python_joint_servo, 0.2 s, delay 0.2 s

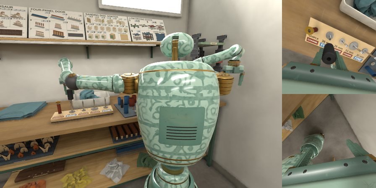R joints 111 -20 63 124 10 140 15, 319 -418 267, 0 0 -100, 0 -100 0, 110. L joints 106 95 -73 64 -154 140 -52, 305 728 197, 0 0 -100, 57 -82 0, 37. Torso joints 250. Base. Camera -638 124 445, 96 7 -26, 7 -100 -1
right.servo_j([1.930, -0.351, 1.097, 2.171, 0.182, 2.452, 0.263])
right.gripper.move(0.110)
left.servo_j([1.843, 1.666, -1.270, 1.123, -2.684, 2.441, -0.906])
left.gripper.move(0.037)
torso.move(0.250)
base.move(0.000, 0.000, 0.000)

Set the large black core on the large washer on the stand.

left.servo_j([1.833, 1.588, -1.269, 0.989, -2.667, 2.367, -0.911])
left.gripper.move(0.027)
